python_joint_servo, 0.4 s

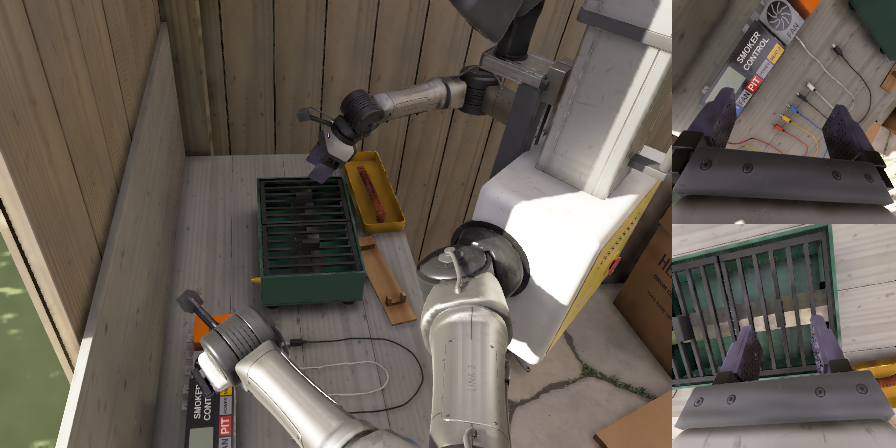R joints 82 29 -85 106 -112 64 29, 547 -13 199, 35 41 -85, 76 -64 0, 54. L joints 64 129 -74 137 -70 50 -6, 239 482 249, 40 -23 -89, -20 -97 16, 94. Torso joints 324. Base. Camera -161 768 965, 47 -58 -66, -74 -67 6
right.servo_j([1.423, 0.515, -1.486, 1.848, -1.957, 1.118, 0.510])
right.gripper.move(0.054)
left.servo_j([1.117, 2.250, -1.292, 2.397, -1.229, 0.867, -0.098])
left.gripper.move(0.094)
torso.move(0.324)
base.move(0.000, 0.000, 0.000)

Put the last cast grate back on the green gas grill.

right.servo_j([1.463, 0.607, -1.446, 1.942, -1.891, 1.160, 0.499])
right.gripper.move(0.070)
left.servo_j([1.117, 2.250, -1.291, 2.396, -1.229, 0.868, -0.098])
